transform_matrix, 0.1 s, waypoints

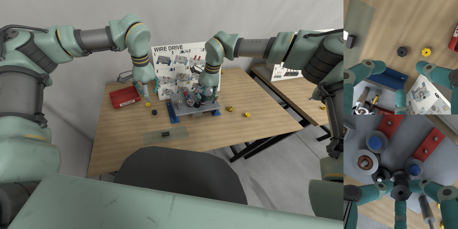R 548 -93 123, 0 0 -100, 43 -90 0, 24, tips 0 -20 145, 17 11 146, -17 10 145. L 480 173 173, 0 0 -100, 24 97 0, 50, tips 0 33 146, 29 -17 147, -29 -17 146. Base. Camera 100 11 540, 60 8 -80, 14 -99 0
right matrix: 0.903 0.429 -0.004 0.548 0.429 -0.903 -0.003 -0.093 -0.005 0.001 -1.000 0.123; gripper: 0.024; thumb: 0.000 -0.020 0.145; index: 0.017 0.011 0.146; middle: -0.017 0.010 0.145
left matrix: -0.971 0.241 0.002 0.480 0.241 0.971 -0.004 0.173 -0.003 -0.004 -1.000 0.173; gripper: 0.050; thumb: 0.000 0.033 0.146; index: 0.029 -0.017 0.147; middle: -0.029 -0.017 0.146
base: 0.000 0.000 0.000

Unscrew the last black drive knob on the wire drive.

right matrix: 0.036 0.999 0.002 0.548 0.999 -0.036 0.000 -0.093 0.000 0.002 -1.000 0.125; gripper: 0.010; thumb: 0.000 0.000 0.134; index: -0.009 -0.007 0.127; middle: 0.008 -0.004 0.129
left matrix: -0.973 0.231 0.002 0.479 0.231 0.973 -0.005 0.174 -0.003 -0.004 -1.000 0.172; index: 0.028 -0.017 0.146; middle: -0.029 -0.017 0.147
base: 0.000 0.000 0.001
